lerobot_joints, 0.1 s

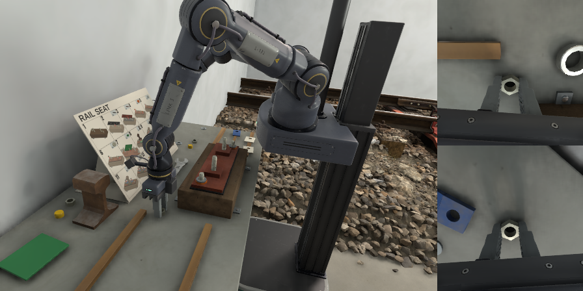R joints 6 86 11 46 -39 53 -19, 635 -149 15, 0 1 -100, 63 -77 0, 23. L joints 33 57 -7 94 -33 20 -11, 405 423 14, 0 0 -100, -8 -100 0, 23. Torso joints 582. Base. Camera 139 984 514, 17 -89 -42, -97 -22 8
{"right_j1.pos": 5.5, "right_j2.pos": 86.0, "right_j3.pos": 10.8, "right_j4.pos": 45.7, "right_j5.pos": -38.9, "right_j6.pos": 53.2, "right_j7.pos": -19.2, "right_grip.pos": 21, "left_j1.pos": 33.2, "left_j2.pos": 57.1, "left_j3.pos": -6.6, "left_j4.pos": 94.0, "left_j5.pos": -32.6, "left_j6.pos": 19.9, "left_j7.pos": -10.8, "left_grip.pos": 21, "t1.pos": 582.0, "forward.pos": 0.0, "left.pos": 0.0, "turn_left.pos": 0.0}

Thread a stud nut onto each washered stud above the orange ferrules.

{"right_j1.pos": 5.5, "right_j2.pos": 85.6, "right_j3.pos": 10.8, "right_j4.pos": 46.0, "right_j5.pos": -38.8, "right_j6.pos": 53.3, "right_j7.pos": -19.1, "right_grip.pos": 0, "left_j1.pos": 33.2, "left_j2.pos": 56.6, "left_j3.pos": -6.5, "left_j4.pos": 94.3, "left_j5.pos": -32.5, "left_j6.pos": 20.1, "left_j7.pos": -10.9, "left_grip.pos": 0, "t1.pos": 582.1, "forward.pos": 0.0, "left.pos": 0.0, "turn_left.pos": 0.0}
